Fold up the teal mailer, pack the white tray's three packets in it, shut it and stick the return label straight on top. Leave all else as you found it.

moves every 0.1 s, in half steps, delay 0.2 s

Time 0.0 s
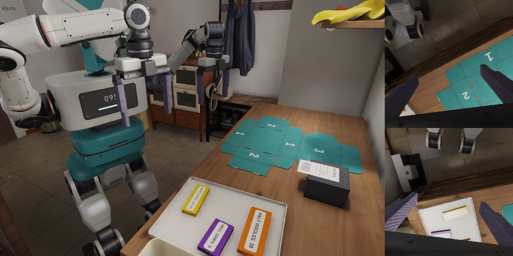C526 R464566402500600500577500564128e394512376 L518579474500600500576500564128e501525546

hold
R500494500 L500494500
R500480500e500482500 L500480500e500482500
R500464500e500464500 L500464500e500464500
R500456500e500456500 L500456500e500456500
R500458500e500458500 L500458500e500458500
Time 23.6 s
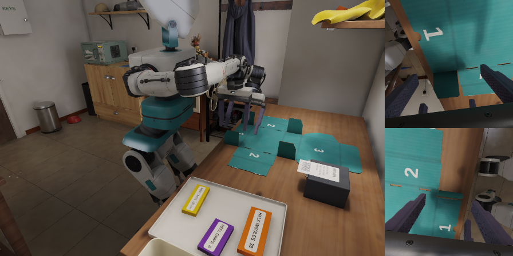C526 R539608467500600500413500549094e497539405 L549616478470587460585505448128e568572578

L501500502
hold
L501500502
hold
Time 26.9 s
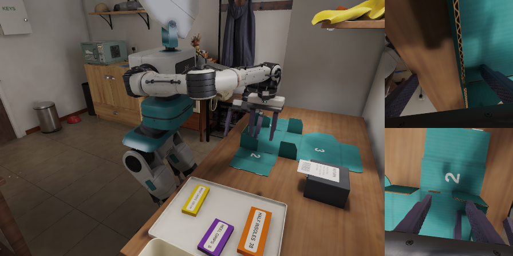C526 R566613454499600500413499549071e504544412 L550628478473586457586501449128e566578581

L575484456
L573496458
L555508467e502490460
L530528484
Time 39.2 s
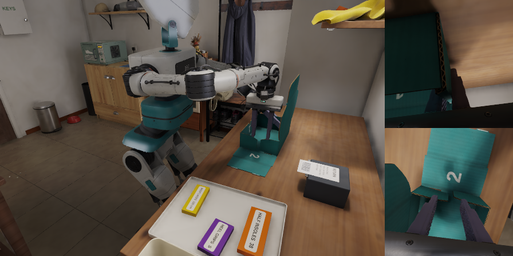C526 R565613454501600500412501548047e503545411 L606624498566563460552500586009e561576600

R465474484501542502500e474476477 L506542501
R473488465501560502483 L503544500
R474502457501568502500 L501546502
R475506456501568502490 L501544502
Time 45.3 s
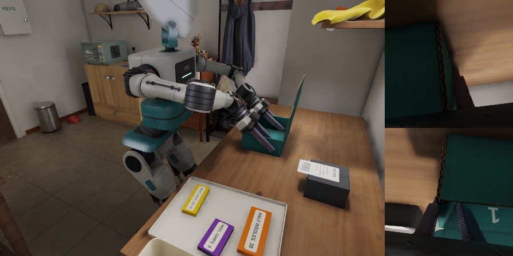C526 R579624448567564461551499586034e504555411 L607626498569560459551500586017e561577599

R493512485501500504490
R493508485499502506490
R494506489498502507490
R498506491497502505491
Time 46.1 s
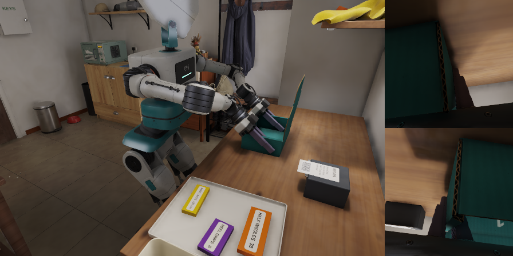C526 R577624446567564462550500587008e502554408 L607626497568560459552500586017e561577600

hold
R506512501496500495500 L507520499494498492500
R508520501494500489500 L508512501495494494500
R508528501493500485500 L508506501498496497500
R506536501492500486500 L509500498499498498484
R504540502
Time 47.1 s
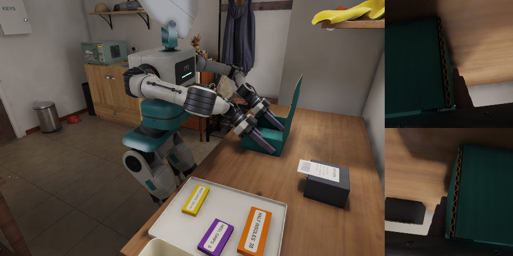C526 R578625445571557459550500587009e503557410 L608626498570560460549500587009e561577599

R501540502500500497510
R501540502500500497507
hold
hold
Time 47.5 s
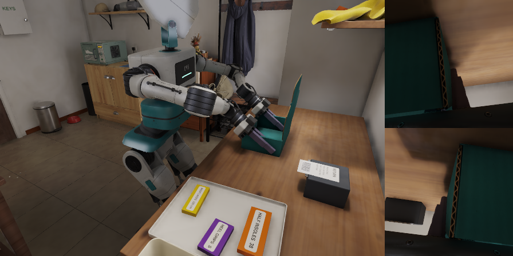C526 R578625445571557459550500587009e503557410 L608626498570560460549500587009e561577599

hold
R502528496491502492500
R503524495491502492500
R502514496495502497500e511506514
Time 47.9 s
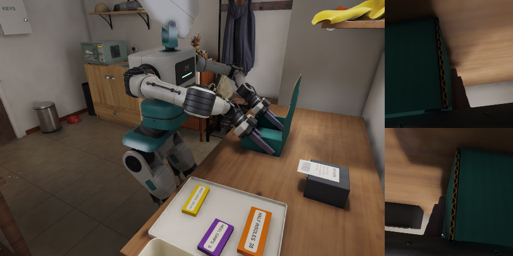C526 R578626446570560462549498587016e502557409 L608626498570560461549500587009e561577599

R503502495497502500483
R503498495
hold
R503498500496500495500
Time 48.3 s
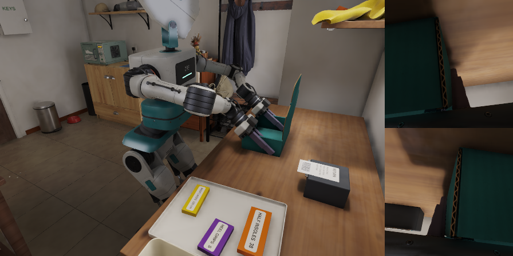C526 R578627446568562462549500587009e503556409 L608626498570560461549500587009e561577599

R508498497 L501506494
R533498477499496496500 L518506478501498502500
R560498453499492496500e488492484 L538506458501494502500
R571500442498492497500e489492486 L548506447501492502500
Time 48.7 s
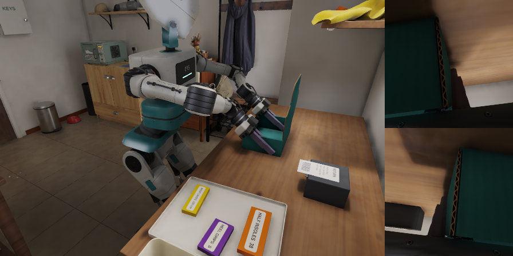C526 R579627445568562462549500587009e502556408 L609626498570560461549500587009e562578597

R566498448496492495500e493500491 L543506451500492503500
R539498469e498502497 L525506470
R515498490
hold
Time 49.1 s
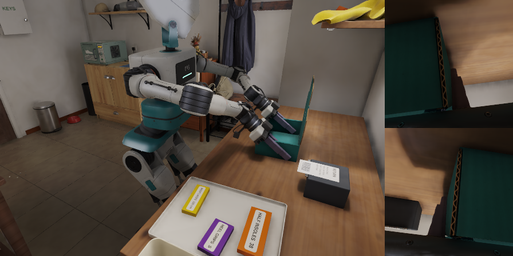C526 R593627434571562466543500590009e499554405 L619626488573560466543500590009e565578585

L496506495
R501500502499502496500 L500500500500500500500
hold
hold
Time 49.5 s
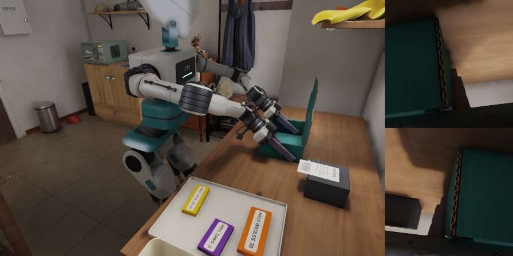C526 R593626433571562466543500590009e499554406 L620626488573559466542500591009e565578585

hold
L500500500500500500500
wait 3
R500502500499502498511 L500500500500500500511
hold
hold
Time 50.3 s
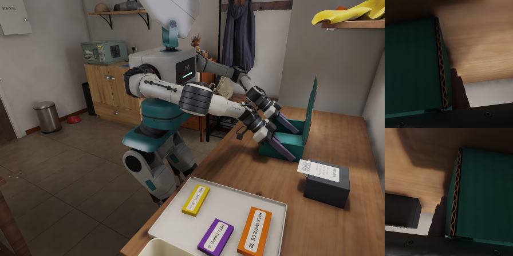C526 R594626433572561466543500590009e499554406 L620625488573558465543500591009e565578586

hold
hold
hold
hold
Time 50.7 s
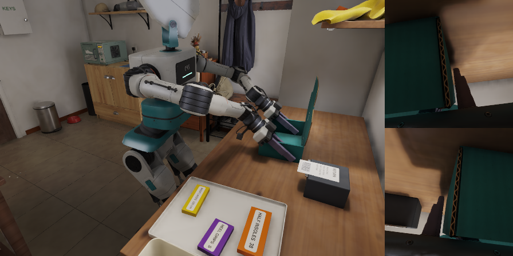C526 R594626434572561466543500590020e500554406 L620625488573558465542500591020e565578586

R492480503502500506500 L490482503506500511500
R480444513508500517508 L473448511510500523508
R463410521515500529500e480420490 L455418517515500532500
R443398527519500541519 L441402529521500542521
R432420498514488540500 L459412535520516535500
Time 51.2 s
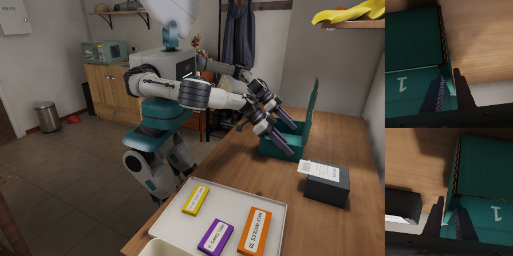C526 R589615436564571470543500590020e497544404 L614615490564570470542500591023e567571585

R431462442502468532511 L504436540511542517512
R432490401496456524500 L537454544503558508500
R431498389493452521509e388506438 L544456547500562503513
R435500388492450522500e401506455 L544456547500562500500
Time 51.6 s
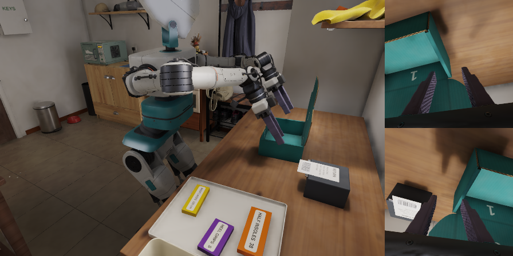C526 R572604423548586485519506598058e481537394 L614598500540583461569501572063e566561594

R438504389490446523509 L543456548500562500500
R444508386490442526500 L530468535500548500500
R445510385490438526510 L511486514500522500500
R444510384490438526500
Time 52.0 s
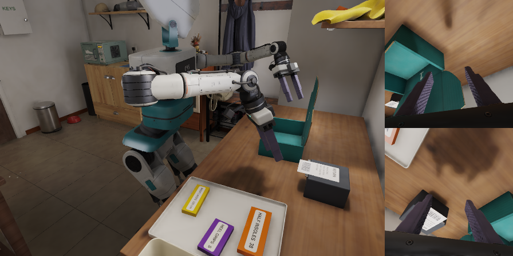C526 R561605402538592496482512598068e462540386 L621590508523582448591501542066e564558601

R441510383488438527500e500500500
R444520386488438527500
R448534388488438527500
R447548387488440527500
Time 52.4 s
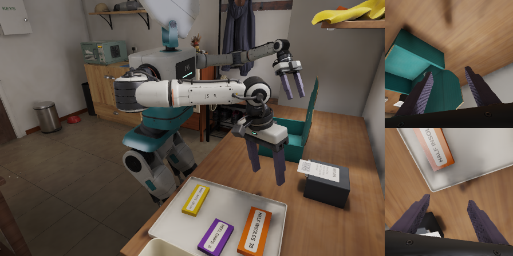C526 R547609373517599504433509574078e461542386 L622590509522583448591501541066e564558600

R448552386489440524500
R462538416491456517500
R483516462495480509500
hold
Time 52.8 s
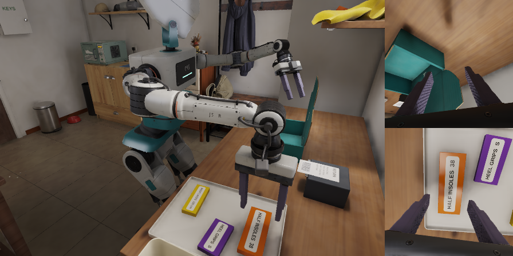C526 R537617354501600502411500546078e470547388 L622590508522583448591501541066e564558600

hold
R500502500497500500500
hold
hold
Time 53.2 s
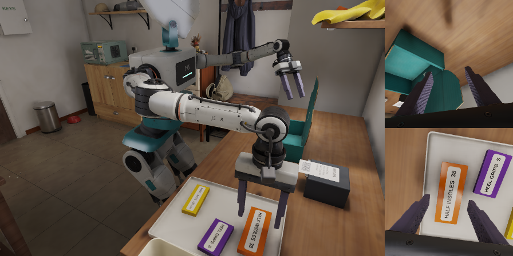C526 R537618353500600500410500544078e471547388 L622590508522583448591501541066e564558600

hold
hold
R502532499e506506501 L498500501
R499560498
R498556497
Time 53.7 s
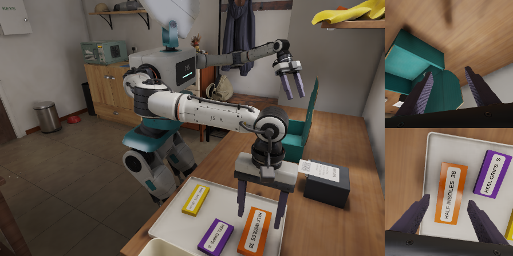C526 R537620353500600500410500544078e471547388 L621590509522583448591501541066e564558600

R499534498500500500477
R500516500
hold
hold
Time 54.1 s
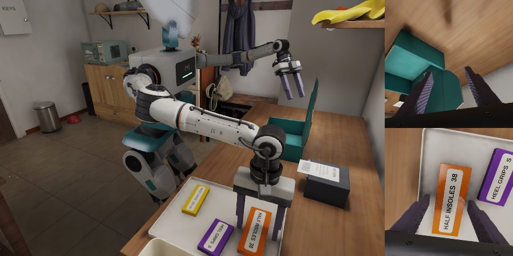C526 R537629353500600500410500544078e471551388 L621590509522583448591501541066e564558601

hold
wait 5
R498498501
R497498500
R497498500
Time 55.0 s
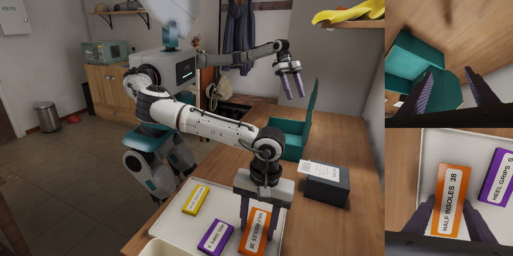C526 R537629353500600500410500544057e471551388 L621590509522583448591501541066e564558600

hold
hold
R506460513
R513422533
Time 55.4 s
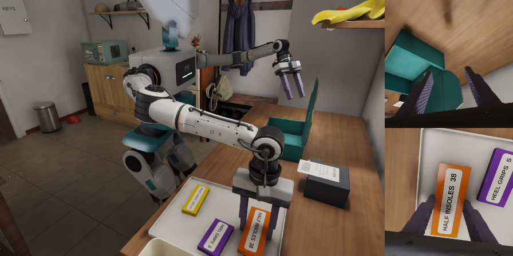C526 R536628353500600500410500544057e471551387 L621590509522583448591501541066e564558600

R529418569e495458504
R542436602e506462508
R547448618e517466512
R548454620
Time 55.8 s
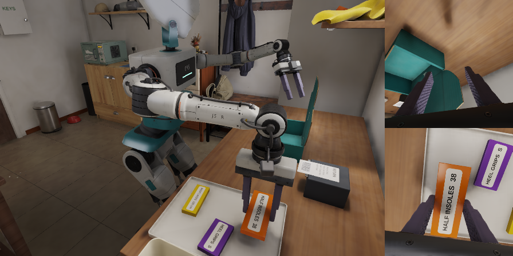C526 R541614364500600500410500544057e470543388 L621590509522583448591501541066e564558600

R548468623 L500498500
R552484627
R553492629e556484532
R553494629e562480540
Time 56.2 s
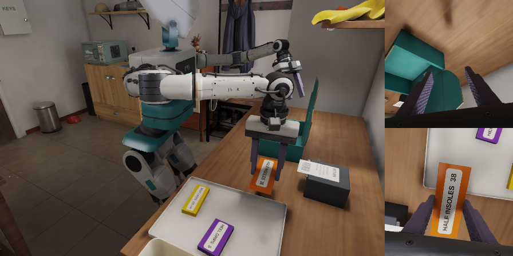C526 R552606390500600500410500544057e478539392 L621590509522583448591501541066e564558600

R553496626
R559498624
R561502623
R562502624e575498576
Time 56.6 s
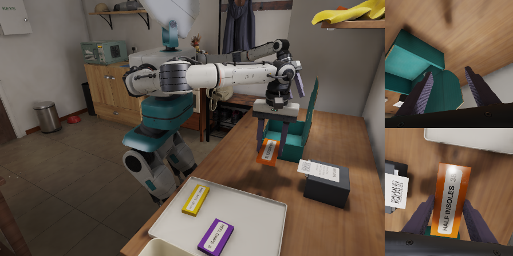C526 R564605419500600500410500544057e493536403 L621590509522583448591501541066e564558600

R564502623e574496587
R565502622e569502598
R564502623
R557502615
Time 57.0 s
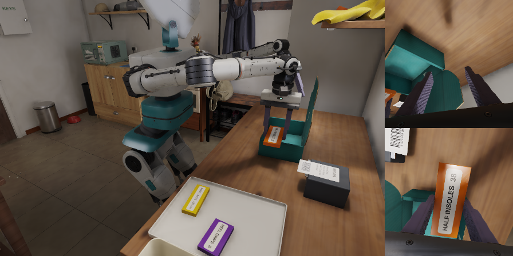C526 R577605446499600500410499544057e509536422 L621590509522583448591501541066e564558600

R536500571499498498500
hold
hold
R500500497502500499500
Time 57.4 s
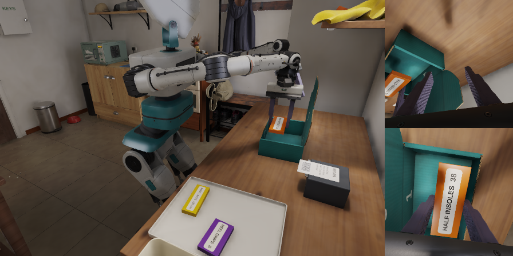C526 R587605466499600499410500543057e517539439 L621590509522583448591501541066e564558600

R504506502502500499500
R516540510
R525576519
R519590518
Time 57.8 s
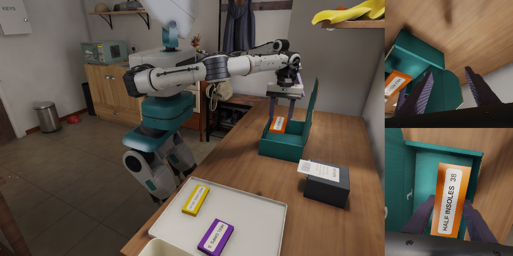C526 R589609466500600500410500543057e518541440 L621590509522583448591501541066e564558600

R509584508e508538517
R504560502
R501536502
R500516500
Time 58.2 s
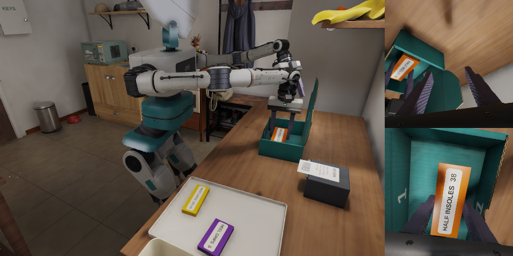C526 R591625469500600500410500543057e520551445 L621590509522583448591501541066e564558600

hold
hold
hold
R500500500500500500513
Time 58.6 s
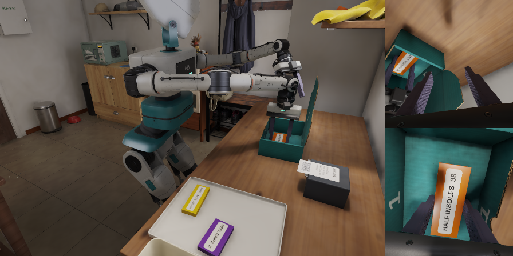C526 R591628469500600500410500543057e520552445 L621590509522583448591501541066e564558600

hold
hold
hold
hold
hold
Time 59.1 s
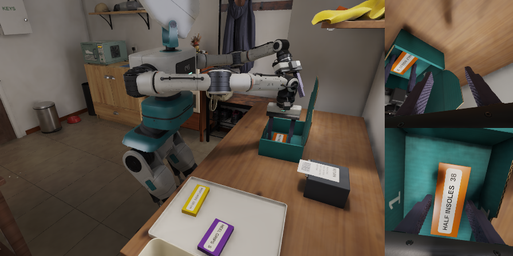C526 R591629469500600500410500543070e520552445 L621590509522583448591501541066e564558600

R500480500
R500446500
R496412501
R489390506 L500500500
R471408489
